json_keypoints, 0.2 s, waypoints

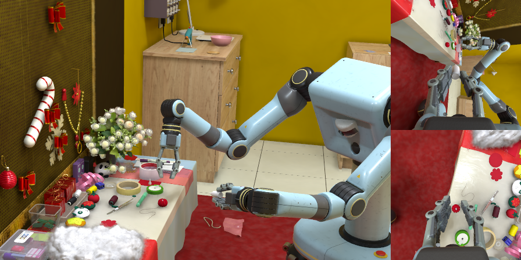R 694 -310 129, 26 28 -93, 87 -48 10, 24. L 681 -32 162, -8 -96 -28, -22 -26 94, 19. Camera 1718 1274 883, -56 -78 -30, -82 57 4
{"right": {"points": [662.9, -343.6, 239.9, 674.7, -299.8, 126.6, 713.4, -321.2, 131.0]}, "left": {"points": [691.2, 82.9, 196.2, 677.0, -36.8, 180.5, 685.4, -26.8, 144.1]}}

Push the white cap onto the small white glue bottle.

{"right": {"points": [651.0, -389.7, 235.3, 661.5, -353.8, 119.1, 698.5, -377.9, 123.5]}, "left": {"points": [660.1, 91.5, 189.1, 646.6, -28.0, 181.6, 650.6, -25.5, 162.1]}}
